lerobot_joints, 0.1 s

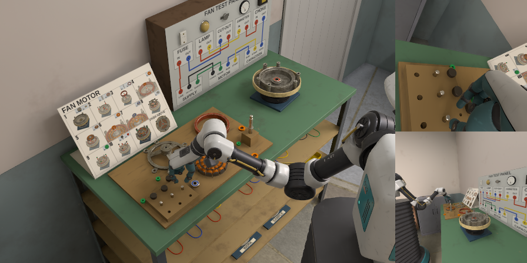R joints 25 14 101 20 -84 -6, 558 -285 79, 5 1 -100, 98 17 5, 10, tips 15 29 124, 15 65 126, 6 43 75, -10 40 66, -22 39 59. Torso joints 345. Base. Camera 359 587 1098, 11 -73 -67, -99 -12 -4
{"j1.pos": 25.0, "j2.pos": 14.2, "j3.pos": 101.0, "j4.pos": 20.0, "j5.pos": -83.5, "j6.pos": -5.7, "grip.pos": 10, "thumb_x.pos": 14.9, "thumb_y.pos": 29.4, "thumb_z.pos": 124.1, "index_x.pos": 15.3, "index_y.pos": 64.6, "index_z.pos": 125.5, "middle_x.pos": 6.0, "middle_y.pos": 43.4, "middle_z.pos": 74.7, "ring_x.pos": -9.7, "ring_y.pos": 40.2, "ring_z.pos": 66.2, "little_x.pos": -21.5, "little_y.pos": 39.1, "little_z.pos": 59.4, "t1.pos": 344.5, "forward.pos": 0.0, "left.pos": 0.0, "turn_left.pos": 0.0}

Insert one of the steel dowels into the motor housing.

{"j1.pos": 24.5, "j2.pos": 14.1, "j3.pos": 100.7, "j4.pos": 19.8, "j5.pos": -82.8, "j6.pos": -5.8, "grip.pos": 11, "thumb_x.pos": 14.7, "thumb_y.pos": 29.0, "thumb_z.pos": 124.1, "index_x.pos": 15.0, "index_y.pos": 65.4, "index_z.pos": 125.6, "middle_x.pos": 6.0, "middle_y.pos": 43.3, "middle_z.pos": 74.7, "ring_x.pos": -9.8, "ring_y.pos": 40.3, "ring_z.pos": 66.3, "little_x.pos": -20.8, "little_y.pos": 39.1, "little_z.pos": 58.5, "t1.pos": 344.5, "forward.pos": 0.0, "left.pos": 0.0, "turn_left.pos": 0.0}
